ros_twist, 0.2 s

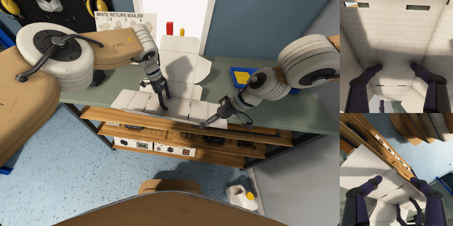R 368 -161 39, 17 34 -92, -62 77 17, 64, tips 0 -41 146, 0 40 147. L 500 11 19, -5 -31 -95, 99 -15 -1, 64, tips 0 41 146, 0 -40 146. Base. Head 0 52. Camera 102 -1 433, 62 0 -79, 0 -100 0

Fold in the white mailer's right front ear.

right_twist: {linear: {x: 0.159, y: 0.009, z: 0.060}, angular: {x: 0.00, y: 0.00, z: 0.00}}
right_gripper: {position: 0.064}
right_thumb: {thumb_x: 0.000, thumb_y: 0.000, thumb_z: 0.000}
right_index: {index_x: 0.000, index_y: 0.000, index_z: 0.000}
left_twist: {linear: {x: -0.001, y: -0.002, z: 0.001}, angular: {x: 0.00, y: 0.00, z: 0.00}}
left_gripper: {position: 0.065}
left_thumb: {thumb_x: 0.000, thumb_y: 0.000, thumb_z: 0.000}
left_index: {index_x: 0.000, index_y: 0.000, index_z: 0.000}
cmd_vel: {linear: {x: 0.000, y: 0.000}, angular: {z: 0.00}}
head: {pan: 0.00, tilt: 0.00}
